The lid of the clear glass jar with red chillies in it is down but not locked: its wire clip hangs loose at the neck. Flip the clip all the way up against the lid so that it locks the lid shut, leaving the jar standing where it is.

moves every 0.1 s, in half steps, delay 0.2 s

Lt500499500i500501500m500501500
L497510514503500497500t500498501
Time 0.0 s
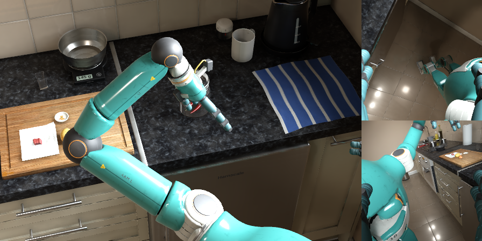C547 R614785478400507503505520598126t500425646i512574647m488574647e677838429 L521775514542590505558477422126t500575645i512426647m488426647e445769484

L487524534506498494500t500489504i500509503m500509503
L476538558509496490500t500496500i500504500m500504500
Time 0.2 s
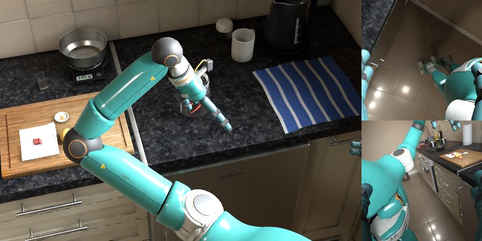C547 R614785478400507503505520598126t500425646i512574647m488574647e677838429 L521775515543590505558477422126t500575646i512427647m488427647e445769484

L468548577513494489500t500490503i500508503m500508503
L463550586515494488500t500479503i500516503m500516503
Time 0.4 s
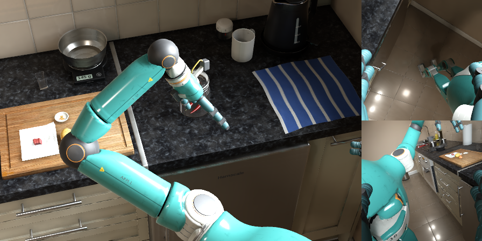C547 R614785478400507503505520598126t500425646i512574647m488574647e677838429 L520779520545589508558477422123t500570648i512430648m488430648e444769480

L460548589515496488500t500499500i500501500m500501500
L460550591515496488500t500493501i500507501m500507501
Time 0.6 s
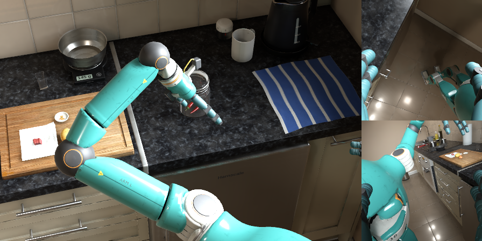C547 R614785478400507503505520598126t500425646i512574647m488574647e677838429 L515786531550586514559479422110t500562649i512436649m488436649e441770473

L460550591515494488500t500515495i500490496m500490496
L460550591515494488500i500492497m500492497
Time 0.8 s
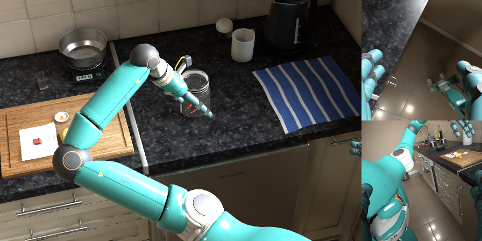C547 R614785478400507503505520598126t500425646i512574647m488574647e677838429 L512790539553583518559480422102t500558650i512439650m488439650e440771473

L462548588515494488500
L464552589515494488500
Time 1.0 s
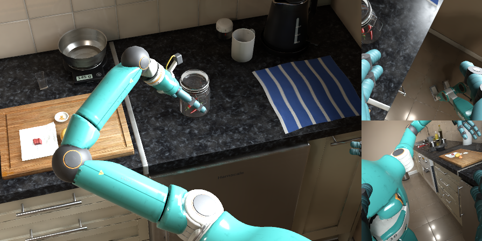C547 R614785478400507503505520598126t500425646i512574647m488574647e677838429 L507795549556580523560481422110t500563648i512437649m488437649e440772472

L466554589513494489500t500501500
L469558586513494489500
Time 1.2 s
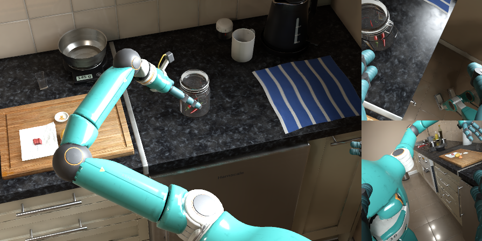C547 R614785478400507503505520598126t500425646i512574647m488574647e677838429 L502802561560574530560483422122t500570645i512431647m488431647e440773475

L475564583515494488500
L482568573515494488500
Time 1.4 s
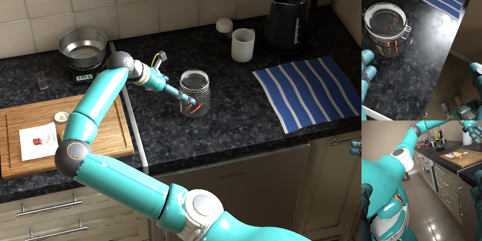C547 R614785478400507503505520598126t500425646i512574647m488574647e677838429 L500807569562571533561483422123t500571645i512431647m488431647e441774477

L491568558513496489500
L500558540512496491500
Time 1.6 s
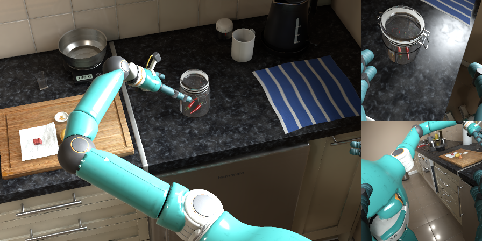C547 R614785478400507503505520598126t500425646i512574647m488574647e677838429 L497816579565565539562485423123t500571646i512431647m488431647e442776483

L506548523510496492500
L507532512506496494500
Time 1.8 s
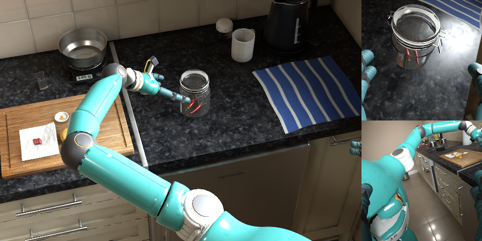C547 R614785478400507503505520598126t500425646i512574647m488574647e677838429 L496822583566562542562486423123t500571646i512431647m488431647e443777485

L503512503503498497500
L502502499
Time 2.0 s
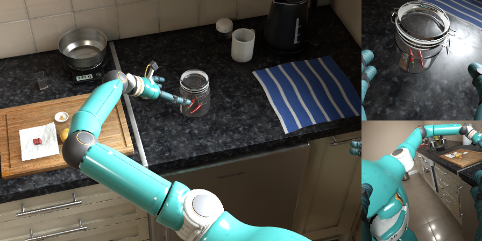C547 R614785478400507503505520598126t500425646i512574647m488574647e677838429 L497826586567559544563486423123t500571646i512431647m488431647e443778487

hold
hold
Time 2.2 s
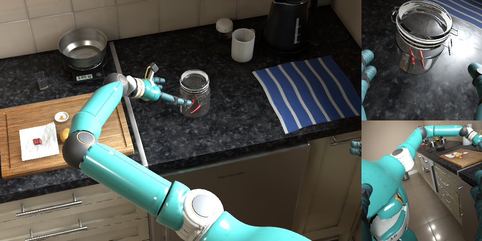C547 R614785478400507503505520598126t500425646i512574647m488574647e677838429 L497827586568558545563487423123t500571646i512431647m488431647e443778487

L503518509
L511546524
L519564536
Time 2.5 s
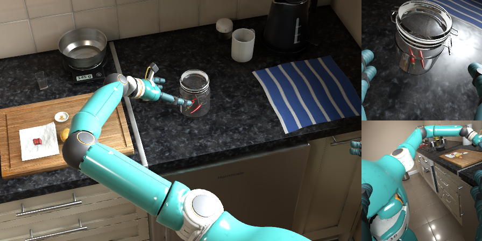C547 R614785478400507503505520598126t500425646i512574647m488574647e677838429 L497827586568558546563487423123t500571646i512431647m488431647e443778488

L528566541501500502500
L531550538
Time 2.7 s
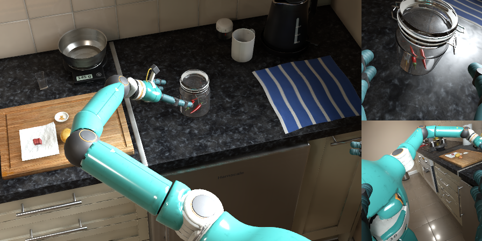C547 R614785478400507503505520598126t500425646i512574647m488574647e677838429 L498832588568558545563486423123t500571646i512431647m488431647e445779490

L530526532
L521504518
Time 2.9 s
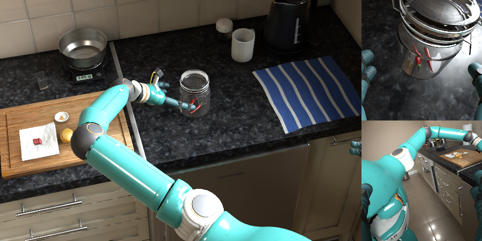C547 R614785478400507503505520598126t500425646i512574647m488574647e677838429 L501839593567558545563487423123t500571646i512431647m488431647e448780497

L511488502
L507480489
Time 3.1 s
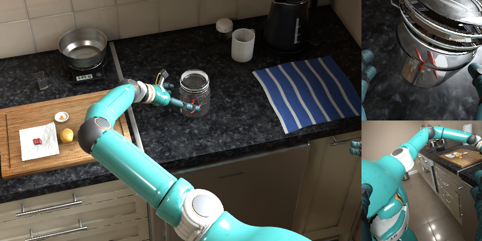C547 R614785478400507503505520598126t500425646i512574647m488574647e677838429 L505843597567559545563487423123t500571646i512431647m488431647e452781502

L507478483
L508474482
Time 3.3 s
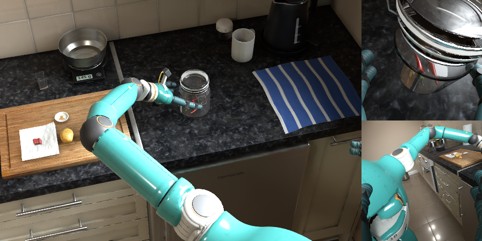C547 R614785478400507503505520598126t500425646i512574647m488574647e677838429 L506842597567559545563487423123t500571646i512431647m488431647e451780502

L510472486
L511468490
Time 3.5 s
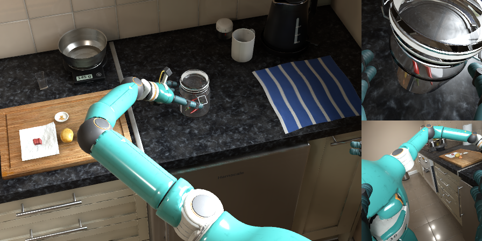C547 R614785478400507503505520598126t500425646i512574647m488574647e677838429 L507839595567559545563487423122t500571646i512431647m488431647e450780500

L509466495t500499500i500501500m500501500
L509468501t500497501i500502501m500502501
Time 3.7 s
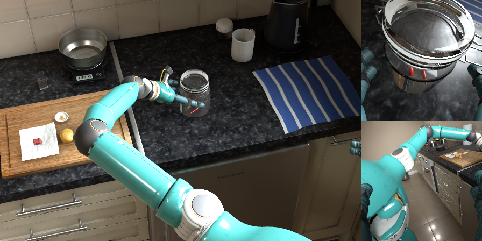C547 R614785478400507503505520598126t500425646i512574647m488574647e677838429 L508835593567559546563487423122t500571646i512431647m488431647e448779497

L509472507t500493501i500505501m500505501
L508476510t500490502i500508502m500508502
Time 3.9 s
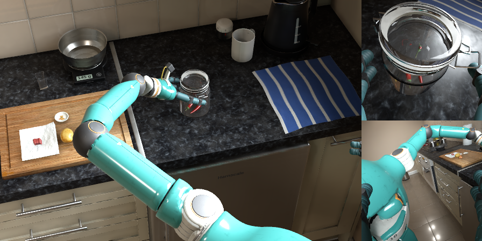C547 R614785478400507503505520598126t500425646i512574647m488574647e677838429 L509832593567559546563487423122t500570646i512431647m488431647e448779496

L505480509t500489502i500508502m500508502
L504484505t500494501i500505501m500505501
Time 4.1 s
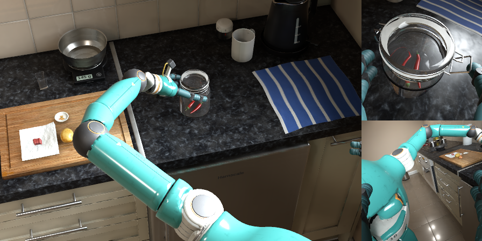C547 R614785478400507503505520598126t500425646i512574647m488574647e677838429 L510829593567558545563487423118t500568646i512433647m488433647e448779497

L503490503t500494501i500505501m500505501
hold
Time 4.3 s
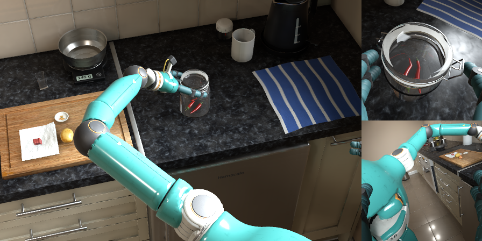C547 R614785478400507503505520598126t500425646i512574647m488574647e677838429 L511827594567558545563487423106t500561648i512438648m488438648e449779497

Lt500494500i500504500m500504500
L500498500t500494500i500505500m500504500
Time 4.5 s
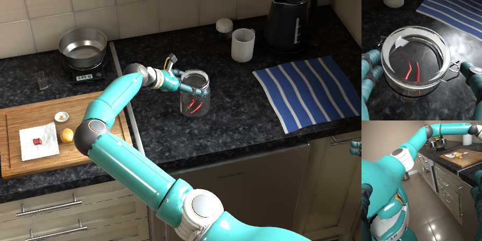C547 R614785478400507503505520598126t500425646i512574647m488574647e677838429 L511826594567559545563487423102t500559648i512440649m488440649e449779498

Lt500494499i500506499m500504499
Lt500493500i500507500m500504500
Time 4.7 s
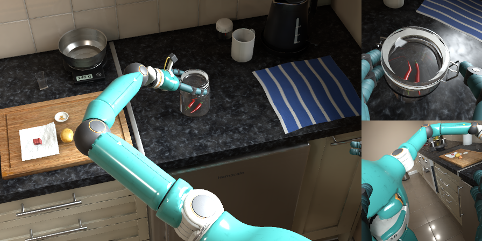C547 R614785478400507503505520598126t500425646i512574647m488574647e677838429 L511826595567559545563487423099t500558648i512441649m488442649e449779498

Lt500493499i500508500m500504499
Lt500492499i500509500m500505499
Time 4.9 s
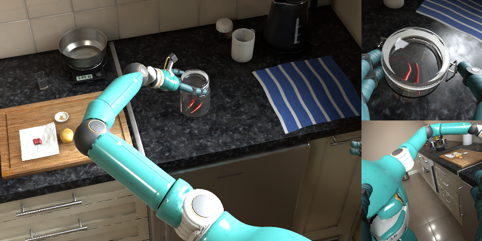C547 R614785478400507503505520598126t500425646i512574647m488574647e677838429 L511826595567558545563487423096t500556648i512442648m488445649e449779497

hold
Lt500490500i500510500m500506500
Lt500493500i500507500m500504500
Lt500498500i500502500m500501500
